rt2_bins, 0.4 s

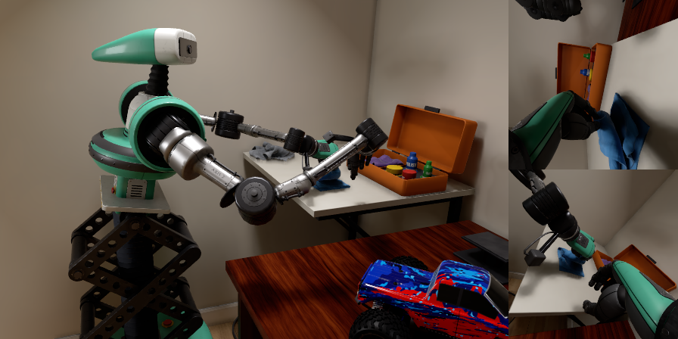R 584 -292 117, 15 30 -94, 42 84 34, 28, tips 15 25 124, 21 68 126, 4 68 125, -13 68 121, -28 70 110. L 622 -96 64, 39 59 -71, -92 33 -23, 0, tips 16 -45 124, 21 -59 126, 4 -48 125, -12 -48 121, -28 -50 109. Base. Camera -102 -1298 498, 33 89 -31, 94 -35 1

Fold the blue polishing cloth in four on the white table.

0 128 128 128 128 128 128 180 128 128 128 128 128 128 128 128 128 128 128 128 128 128 128 129 106 107 145 128 121 255 128 128 128 128 128 128 128 128 128 128 128 128 128 128 128 128 128 128
